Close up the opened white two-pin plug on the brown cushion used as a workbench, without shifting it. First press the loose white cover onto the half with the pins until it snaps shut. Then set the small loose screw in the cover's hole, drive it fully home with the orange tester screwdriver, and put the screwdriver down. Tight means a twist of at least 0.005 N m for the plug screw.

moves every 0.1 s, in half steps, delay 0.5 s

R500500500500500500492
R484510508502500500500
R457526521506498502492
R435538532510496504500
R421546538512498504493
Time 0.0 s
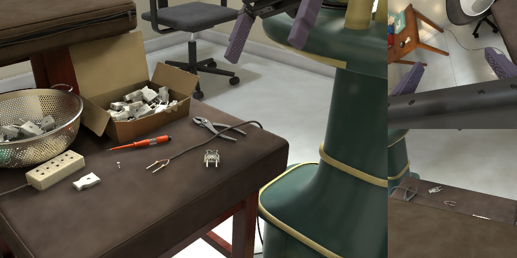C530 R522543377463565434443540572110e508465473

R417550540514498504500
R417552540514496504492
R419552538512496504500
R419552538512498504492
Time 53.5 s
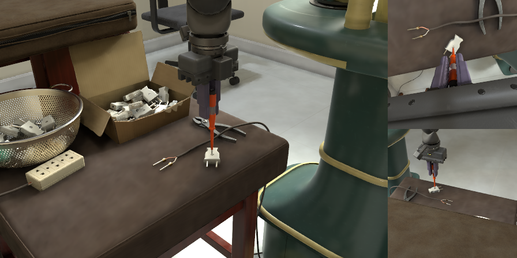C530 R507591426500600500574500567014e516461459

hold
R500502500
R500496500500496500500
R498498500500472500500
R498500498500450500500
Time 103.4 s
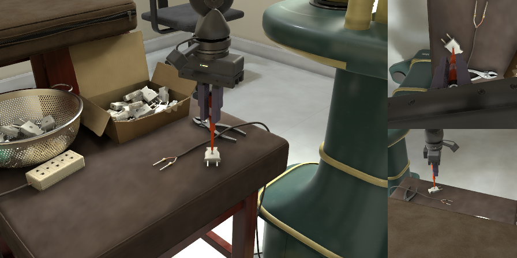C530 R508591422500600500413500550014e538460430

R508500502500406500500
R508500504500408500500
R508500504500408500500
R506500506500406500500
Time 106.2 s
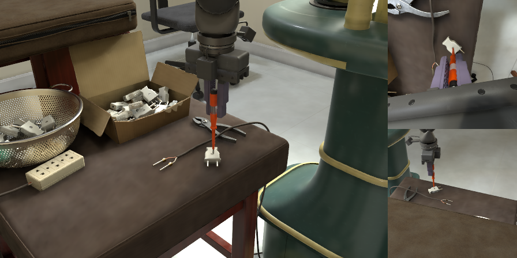C530 R511591427500600500586500450014e523458451

hold
R498502496
R498502498
R500502500
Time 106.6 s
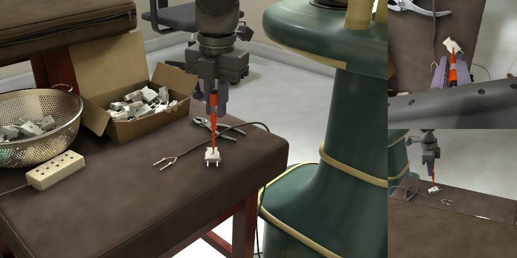C530 R511591427500600500587500450014e523458451

R500502502
R502502502
hold
R502502504
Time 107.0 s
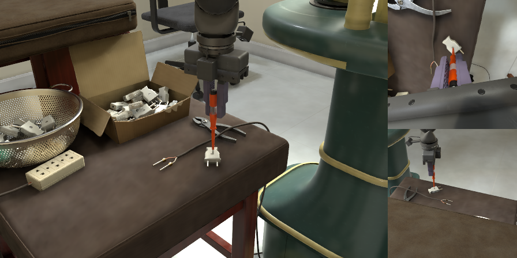C530 R511591427500600500587500450014e522459451

R500502502
hold
hold
R500502498
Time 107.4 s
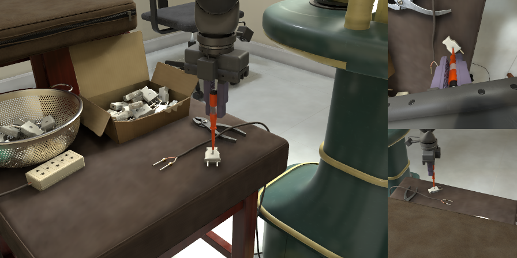C530 R511591427500600499587500450014e523458451

R498502498
R498502496
R498504498
R500504500
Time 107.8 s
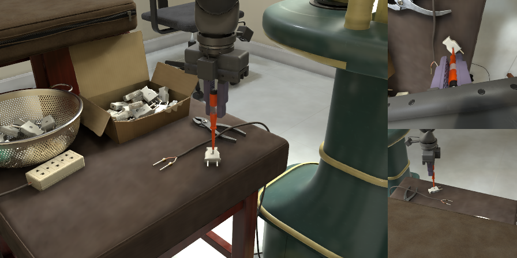C530 R511591427500600500587500450014e523458451

hold
R500506500
hold
hold
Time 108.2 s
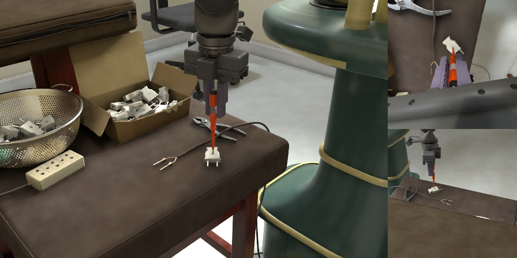C530 R511591427500600500587500450014e522459451

R500500500
R500496500
R498496498
R498500498
R498502498
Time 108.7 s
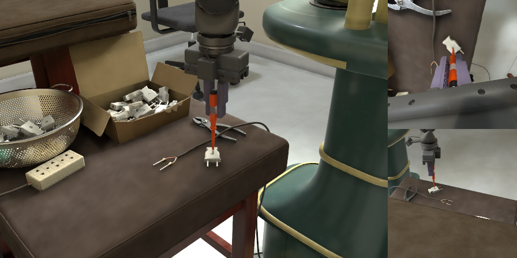C530 R511591427500600500587500450014e523459451

R498502500
hold
R500500502
R502500502
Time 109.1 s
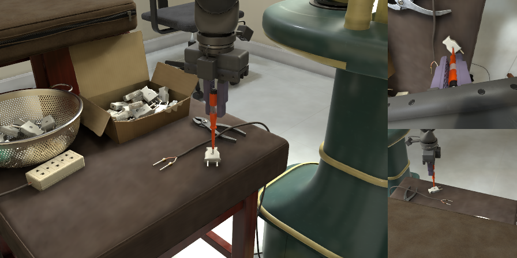C530 R511591427500600500587500450014e523458451

R502500502
R502500502
R502500502
hold
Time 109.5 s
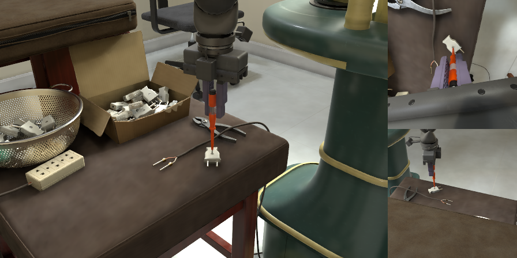C530 R510591427500600500587500450014e522459451

hold
R498500498
hold
R500500498
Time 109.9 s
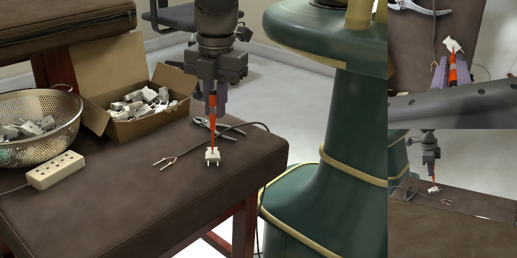C530 R511591427500600500587500450014e523459451

R500500498
hold
hold
R502500502
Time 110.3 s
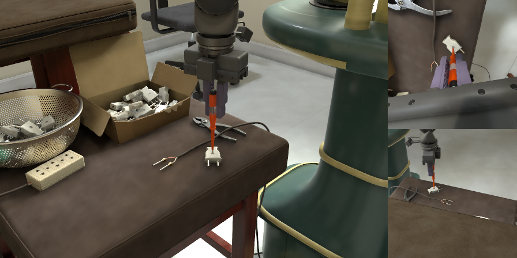C530 R510591427500600500587500450014e522459451

hold
R502500504
hold
hold
R500500498
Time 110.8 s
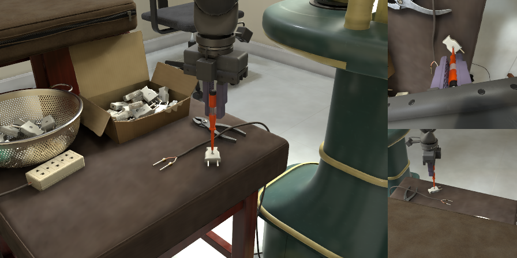C530 R511591427500600500587500450014e522459451

R500502498
hold
R500504500
hold
hold
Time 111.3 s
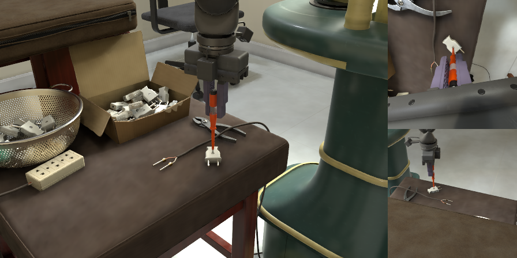C530 R511591427500600500587500450014e523459451

R500506498500514500500
R502508498500534500500
R504510496500566500500
R504510494500592500500
R504510492500602498500
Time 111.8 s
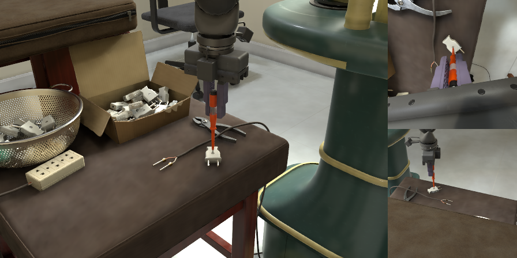C530 R511591427500600500587500450014e523459451

R502510492498604498500
R502510492498606500500
R500510490500606500500
R498508492500606498500
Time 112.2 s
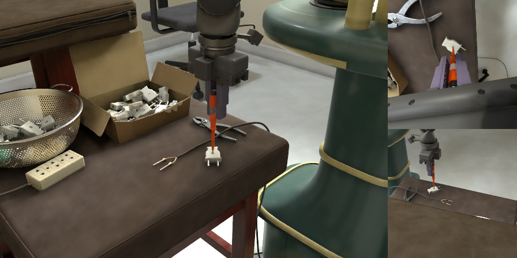C530 R511591426500600500556500417014e526458446

R496508492498606498500e504508484
R496510494498606500500e504508482
R496510494500598500500e505508480
R498508496500562500500e502508486
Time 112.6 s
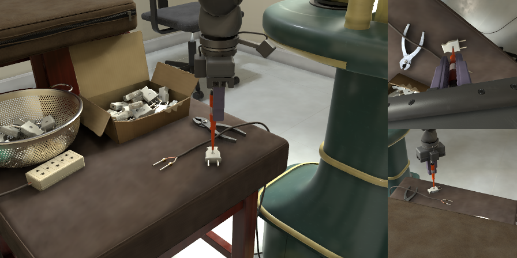C530 R512592424500600500481500402014e530458441

R500508498498524500500e496506496
Re492506500
hold
hold
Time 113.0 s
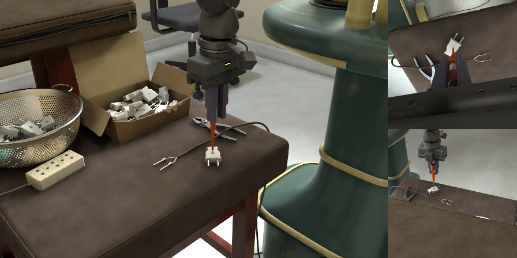C530 R511592423500600500418500443014e533459437

R500506498498514498500
R498504496498524498500
R500504496500518498500
hold
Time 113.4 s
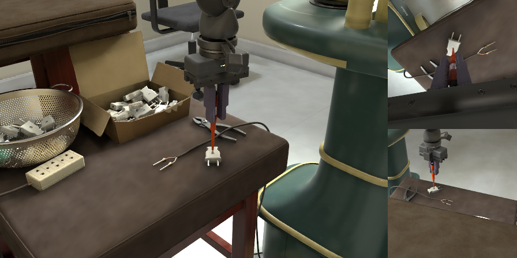C530 R511592423499600500412500452014e533459436

R500504498498502500500
hold
hold
R500504498498514500500
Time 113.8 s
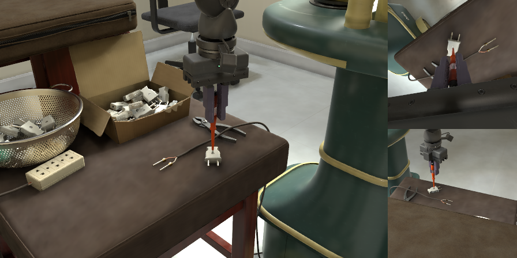C530 R510591423500600501408500462014e534459435

R498504498498524500500
R500504498498518500500
hold
hold
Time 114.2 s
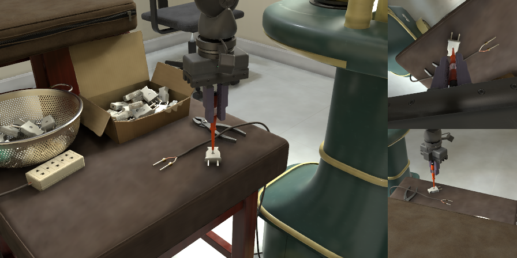C530 R510591423500600501407500463014e534459435

hold
R498504500500514500500
R498504498498526500500
R498504500498520500500
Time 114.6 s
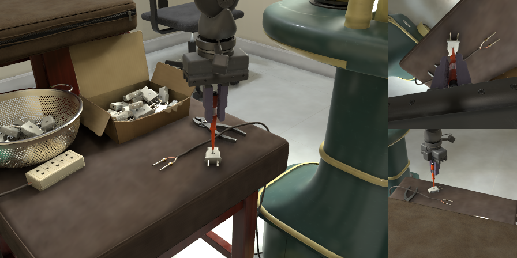C530 R510591422500600500404500474014e534459435

hold
hold
R500502500500492500500
R502498500500482500500
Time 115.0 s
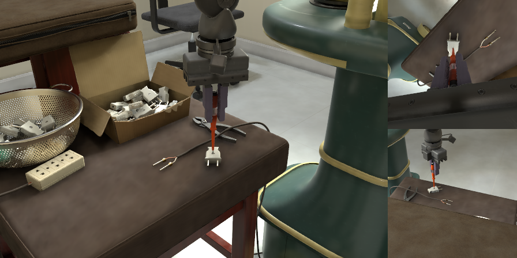C530 R510591422500600500401500483014e535459434

R502492500
R496486502498498500500
R472478511490516498500
R449474521480532497500
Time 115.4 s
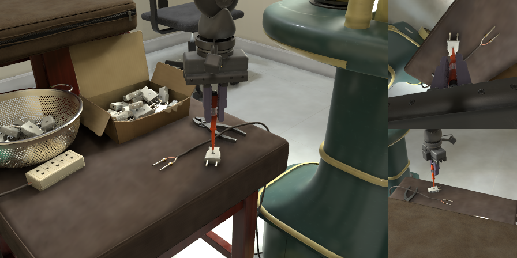C530 R510591422500600500401500483014e535459434

R443480526474538497500
R449492525472538499500
R451498527474538501500
R455500525474538505500
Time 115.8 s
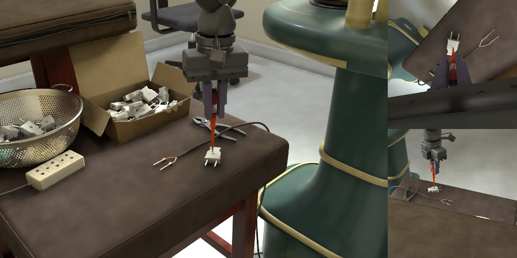C530 R508589423500600497402499482014e533457439

R461502521476536507500
R463506523476536507500
R461508523474540509500e450554643
R459510525472544513500e454572647
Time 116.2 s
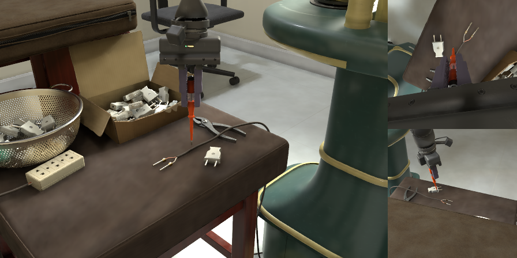C530 R496586429498598478401500512014e520456462

R459514521470548517500e456594643
R458518519471554521500
R456524517471558525500e458634595
R456528509473558531500e457634543
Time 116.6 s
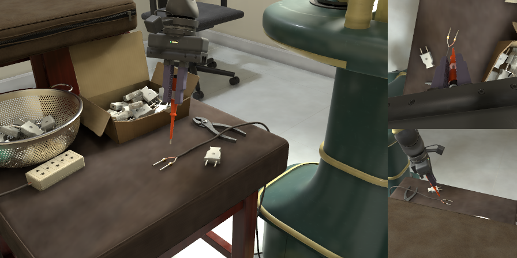C530 R487588434484592463408500540014e508464489

R460532501477556533500e456638499
R468532495483550528500e459628475
R476532495487538524500e469608465
R482530494494524516500e481578468
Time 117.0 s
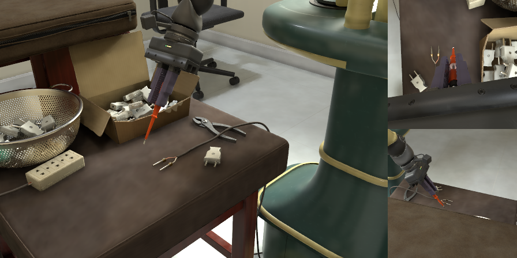C530 R478591438455578457431500572014e499487515

R490526496498512508500e490546482
R496518500
R500512500
hold
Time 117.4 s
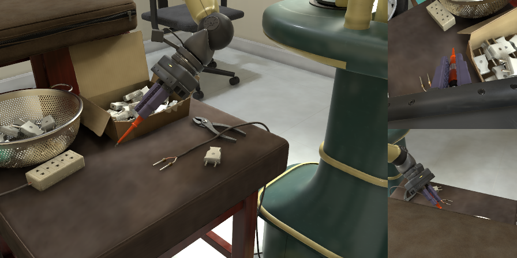C530 R470597438426560469462500592014e491513513

hold
R506508500500500498509
R510514502
R514520502
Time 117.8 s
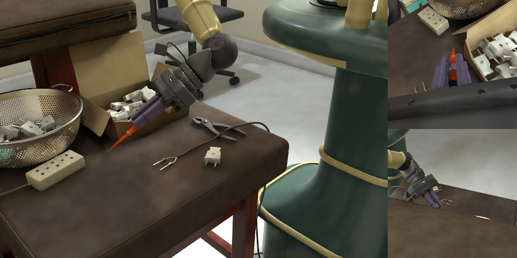C530 R468602438423557473467500594014e490520511

R514524504
R512528504
R510528506
R508526504
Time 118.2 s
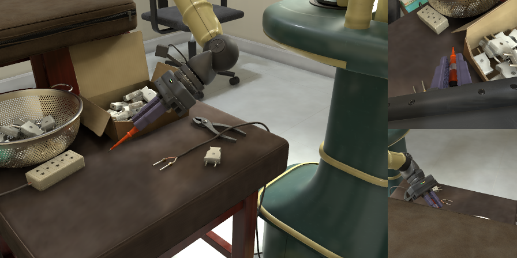C530 R470603438423557473467500594015e490522511

R506526502
R504520500
R502516500
hold
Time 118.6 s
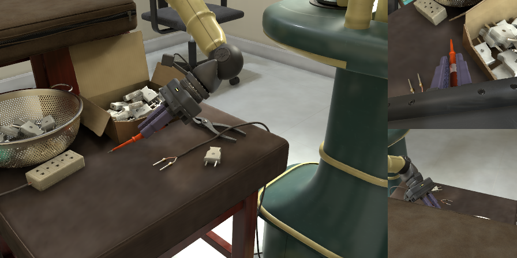C530 R472609439423557473467500594014e490528511

hold
hold
R500504502500500500520
hold
